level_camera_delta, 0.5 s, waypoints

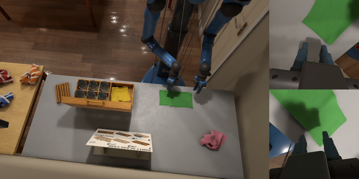R 290 1352 589, -5 94 -33, -53 -30 -79, 39. L 492 1319 546, -4 91 -41, -36 37 86, 30. Base. Camera 2255, 0 92 39, 100 0 0

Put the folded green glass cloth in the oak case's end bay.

R518505490510536491504 L524490449503466513504 B500500500
